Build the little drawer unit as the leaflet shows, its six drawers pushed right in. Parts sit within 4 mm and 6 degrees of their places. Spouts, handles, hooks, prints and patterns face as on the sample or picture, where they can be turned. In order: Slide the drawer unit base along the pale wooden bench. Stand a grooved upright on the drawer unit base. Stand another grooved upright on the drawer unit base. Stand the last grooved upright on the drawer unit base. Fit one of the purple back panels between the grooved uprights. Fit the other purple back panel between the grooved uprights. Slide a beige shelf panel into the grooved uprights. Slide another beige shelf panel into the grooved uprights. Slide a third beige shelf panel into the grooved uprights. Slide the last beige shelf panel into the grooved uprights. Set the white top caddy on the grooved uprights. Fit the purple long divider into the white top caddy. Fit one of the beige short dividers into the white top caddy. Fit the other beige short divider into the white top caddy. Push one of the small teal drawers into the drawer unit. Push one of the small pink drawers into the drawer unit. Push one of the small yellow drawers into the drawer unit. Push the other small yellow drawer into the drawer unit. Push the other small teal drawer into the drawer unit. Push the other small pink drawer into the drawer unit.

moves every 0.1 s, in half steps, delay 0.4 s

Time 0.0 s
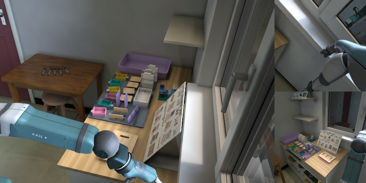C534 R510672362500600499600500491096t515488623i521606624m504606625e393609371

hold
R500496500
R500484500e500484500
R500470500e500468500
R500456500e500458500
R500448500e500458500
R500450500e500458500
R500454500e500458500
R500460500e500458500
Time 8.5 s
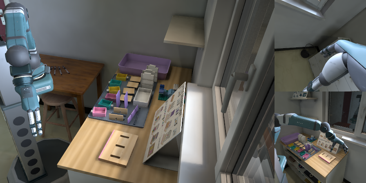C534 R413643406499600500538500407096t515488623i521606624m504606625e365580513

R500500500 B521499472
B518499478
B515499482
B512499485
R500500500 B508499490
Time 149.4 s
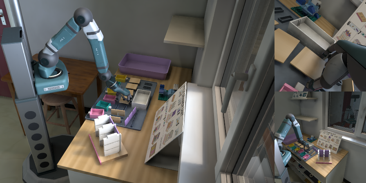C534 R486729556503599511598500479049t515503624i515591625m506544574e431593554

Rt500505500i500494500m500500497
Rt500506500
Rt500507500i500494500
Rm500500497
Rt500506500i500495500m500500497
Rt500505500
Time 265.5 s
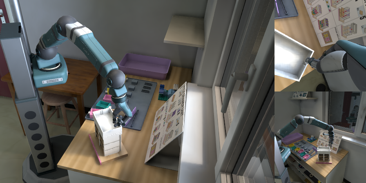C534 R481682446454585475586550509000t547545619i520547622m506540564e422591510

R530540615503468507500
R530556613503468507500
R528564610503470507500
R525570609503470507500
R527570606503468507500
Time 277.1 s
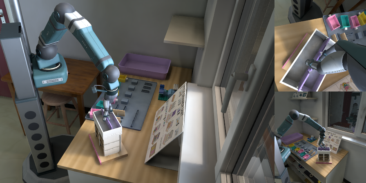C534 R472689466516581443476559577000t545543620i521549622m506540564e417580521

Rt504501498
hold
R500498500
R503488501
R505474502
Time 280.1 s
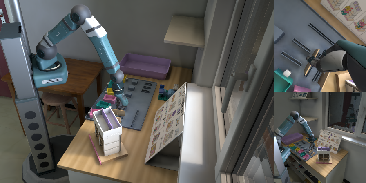C534 R475719525451585518580553471000t548549617i521549622m506540564e432585537

R502532499
R500530500
R500522500
R500510500
hold
hold
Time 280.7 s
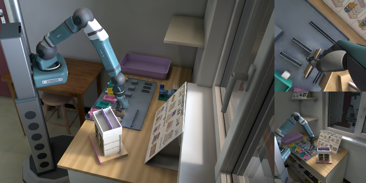C534 R476724525449584518579554472000t548549617i521549622m506540564e435589535

Rt488506499
Rt486507499
Rt487506499
Rt487505499i500499500
Rt485508497
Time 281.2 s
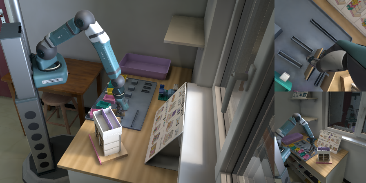C534 R476727525449584518579554472000t548549617i521549622m506540564e437591535

Rt485510496
Rt486511495
Rt486511495
hold
R500502500
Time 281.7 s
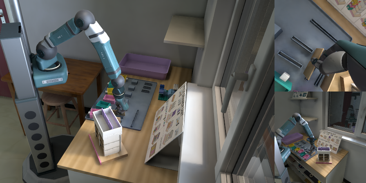C534 R476727525449584518579554471000t535554617i521551622m506540564e437591535

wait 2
R499486498
R499468492
R498442475499496498500
R498420453497490497500
R497406434497486497500
R494402422495484498500
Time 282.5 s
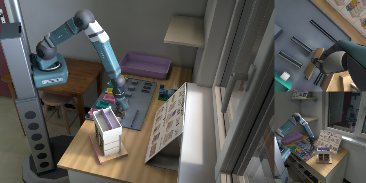C534 R476725524449584518579554472000t535555617i521552623m506540564e436590535

R494400418494482496500
R496398417494482496500
R494398418493482499500
R494402418493482499500
R494416422493482499500
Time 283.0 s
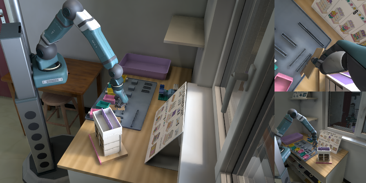C534 R475702509450586510583551478000t535556617i521552623m506540564e424579533

R495434431493482499500
R495458441494486500500
R496476448496488500500
R496486432493484499500
R494492412489478500500
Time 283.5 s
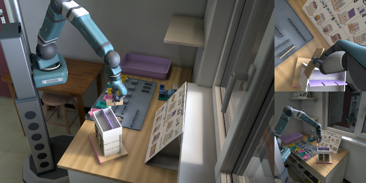C534 R474678488452588496587547489000t535556617i521552623m506540564e412572532

R491496404489474500500
R490502409489474500500
R495510435491482499500
R496514465496490500500
R498510486
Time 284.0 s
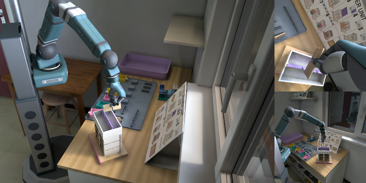C534 R472672468454587482588547501000t535556617i521552623m506540564e411573527

R498504496
hold
hold
R498502501501498502500
R496504502502498504500
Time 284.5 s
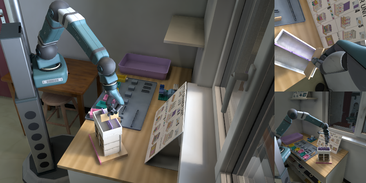C534 R472674456456586473588548508000t535556617i521552623m506540564e412577520

R494506502503498503500
R494506502504498505500
R496504502
hold
hold
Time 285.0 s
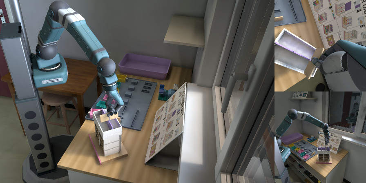C534 R471675456455585473587549509000t535556617i521552623m506540564e412578520

hold
R500504500
R500510500
R500512500
R501512502
R501512502
R500512500
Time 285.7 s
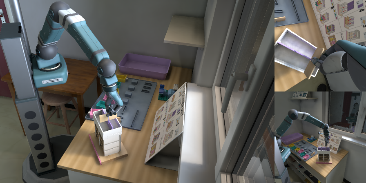C534 R470676456454585474586550511000t535556617i521552623m506540564e413578519

hold
hold
hold
R501504502
R501510502
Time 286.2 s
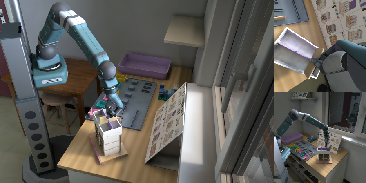C534 R470679457454585474586550511000t535556617i521552623m506540564e414579518

R500514500
R500514500
R500512500
R500508500
R500504500
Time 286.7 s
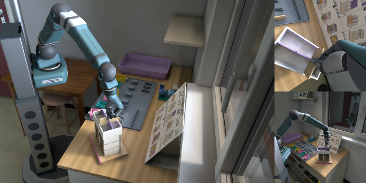C534 R470681457454585474586550511000t535556617i521552623m506540564e414580518

hold
hold
hold
Rt491506498i500498500
hold
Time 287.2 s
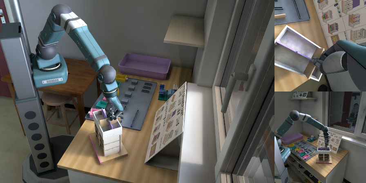C534 R470683457454585474586550511000t535556617i521552623m506540564e415581517

Ri500498499
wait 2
Rt503491504i500500501
Rt503489504
Rt503489504
Rt504489503i500500499
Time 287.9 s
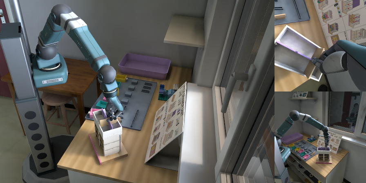C534 R470683457454585474586550511000t535556617i520553623m506540564e415581517

Rt504498500
R500500500t504503498
Rt504506497
Rt504504498
Rt504502498
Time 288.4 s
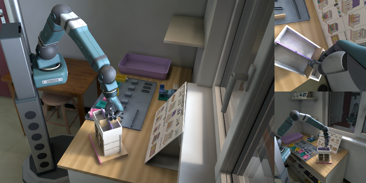C534 R470683457454585474586550511000t539544621i520552624m506540564e415581517

Rt504501498
Rt504501498
Rt504501499
R500498500t509501497
R501488497
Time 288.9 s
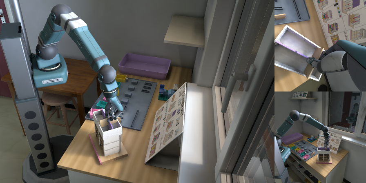C534 R470683457454585474586550511000t546547619i520553623m506540564e415581517

R500478496
R493476499503492507500t499500500
R486480502508480514500t496500501
R477494503516466524500t495500502
R469508504522456528500
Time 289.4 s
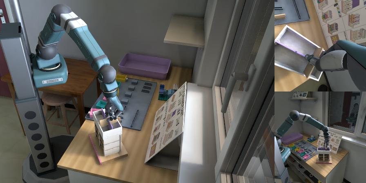C534 R471682456454585474586550511000t555549615i520553623m506540564e415581517

R469514504523458525500t498500501
R476514504520468518500
R486516504513482510500t499500500
R496522502
R501522502
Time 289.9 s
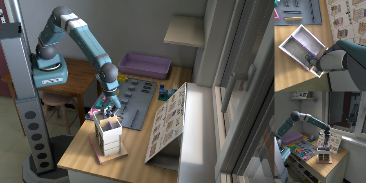C534 R466679457448580471572559535000t552549616i520553623m506540564e416583515

R503522501
R501524502
R502524499m500501502
R500522500m499502502
R501520502m499503503
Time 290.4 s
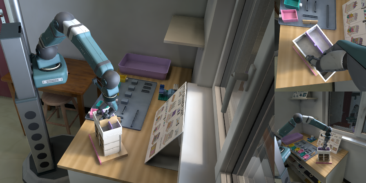C534 R462684457446579470560561551000t550549616i520553623m506540563e419588512

hold
Rm500503504
Rm501502505
Rm502502506
R502512504m502501506
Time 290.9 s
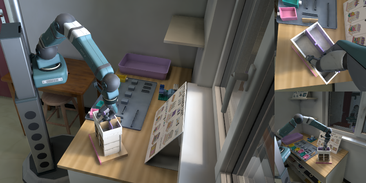C534 R463687457446579470561561551000t550549616i520551622m505540563e420589511

R502500504
R505484502501504502500
R517470504497512499500m499502502
R529464507491522495500m498500497
R544472508486538488500m499499496
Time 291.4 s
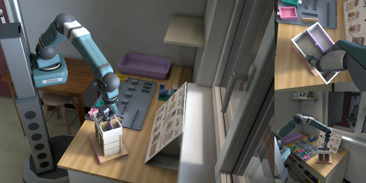C534 R462687457446579470561561551000t550549616i520552623m507540565e420589511

R555484508485548485500
R547492504488542486500m500499498
R531494502492528490500
R514496503496512495500
hold
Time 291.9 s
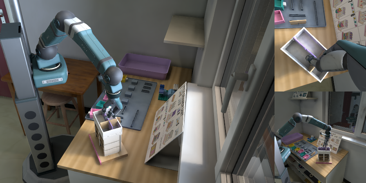C534 R470680458445580476573560533000t550549616i520552623m505541565e419587514

hold
R500500500500500500500
R500500500500502500500
R502498510500506500500
R505496522499510498500
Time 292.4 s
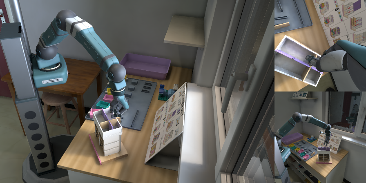C534 R475679459446582482581557517000t550549616i520552623m505540564e420586515

R509500548501522497500
R510510572501534497500
R506528593503540497500
R497548603503540497500
R490572597503536497500
R486592586503530497500
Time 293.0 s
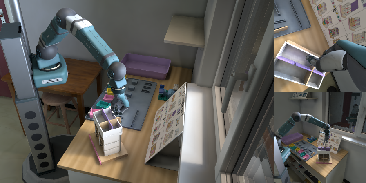C534 R476679464445583487582556509000t550549616i520552623m505540564e420584518

R480602577501524497500
R477600575501522497500
R476592573501520497500
R479580565501516497500
R484558546501512497500
